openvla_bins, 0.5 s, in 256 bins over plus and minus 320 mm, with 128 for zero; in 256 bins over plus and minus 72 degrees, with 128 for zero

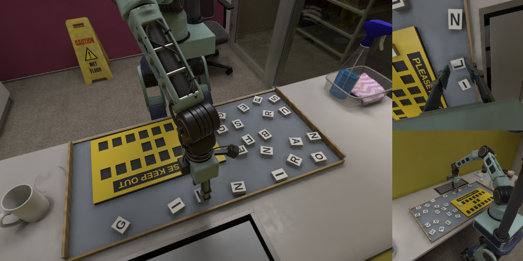R 13 169 634, 4 66 75, 39 68 -62, 49. Base. Camera 1400, -4 -67 -74

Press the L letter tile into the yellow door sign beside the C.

128 133 133 128 128 128 91 128 128 128
